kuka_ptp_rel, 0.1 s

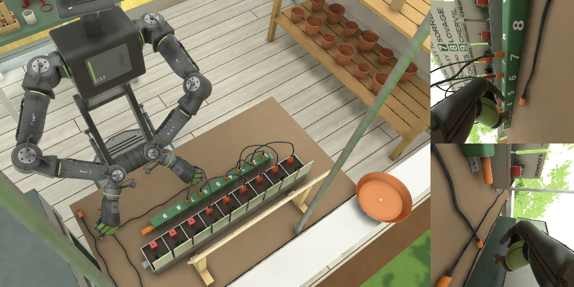R joints 74 38 -105 95 18 -93 56, 540 -319 868, 0 -78 -62, 100 -1 2, 12, tips 15 28 125, 15 66 126, 6 44 74, -10 40 66, -21 39 59. L joints 83 5 -121 82 37 -96 68, 540 118 861, 10 78 -62, -99 12 -1, 12, tips 15 -28 124, 15 -66 126, 6 -43 74, -10 -40 66, -22 -39 60. Torso joints 442. Base. Camera 1132 -247 2206, -43 31 -85, 56 83 3

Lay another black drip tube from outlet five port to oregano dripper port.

R: PTP_REL {A1 -0.17, A2 -0.04, A3 -0.04, A4 -0.13, A5 -0.13, A6 0.09, A7 0.11}
R: GRIP(11.7)
L: PTP_REL {A1 -0.18, A2 -0.01, A3 -0.08, A4 -0.16, A5 -0.13, A6 0.12, A7 0.06}
